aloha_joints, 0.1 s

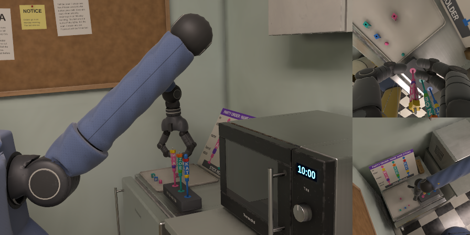R joints -6 133 2 116 -63 33 -120, 576 -583 134, 2 -4 -100, -38 -93 3, 18, tips 0 -21 158, 15 20 160, -15 20 160. Torso joints 480. Base. Camera -1040 -617 597, 98 2 -18, 1 -100 -5
[-0.108, 2.329, 0.029, 2.020, -1.101, 0.569, -2.099, 0.12, 0.000, -0.021, 0.158, 0.015, 0.020, 0.160, -0.015, 0.020, 0.160, 0.480, 0.000, 0.000, 0.000]

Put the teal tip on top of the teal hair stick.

[-0.146, 2.341, 0.033, 2.049, -1.035, 0.537, -2.369, 0.12, 0.000, -0.021, 0.158, 0.015, 0.020, 0.160, -0.015, 0.020, 0.160, 0.481, 0.000, 0.000, 0.000]
